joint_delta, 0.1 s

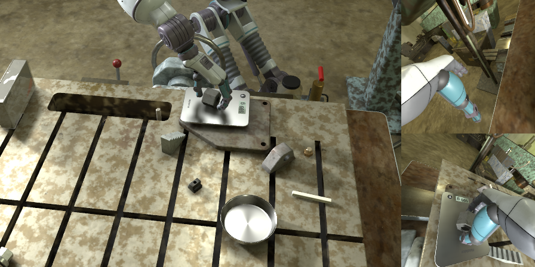R joints 87 130 -63 130 121 -37 -25, 412 -547 72, -1 0 -100, 94 34 -1, 65, tips 21 15 153, 30 100 155, 6 101 154. L joints 135 23 -71 89 64 -97 60, 832 -21 277, 0 0 -100, -100 0 0, 119, tips 22 14 152, 30 -130 154, 6 -130 154. Torso joints 288. Camera 1250 -1249 1076, -53 42 -73, 62 79 0

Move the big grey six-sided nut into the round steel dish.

R500500500500500500500499t500500500i500500500m500500500
